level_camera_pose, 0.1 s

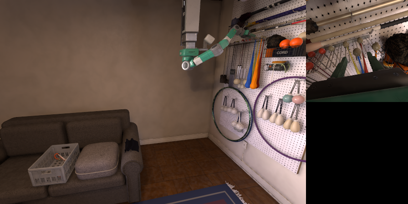R 1113 -256 1698, 95 31 6, 7 0 -100, 60. Base. Camera 1552, -1 27 96, 100 2 0
R778436675595531506507500400060 B500500500

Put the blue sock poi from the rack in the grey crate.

R781437675595531506507500400057
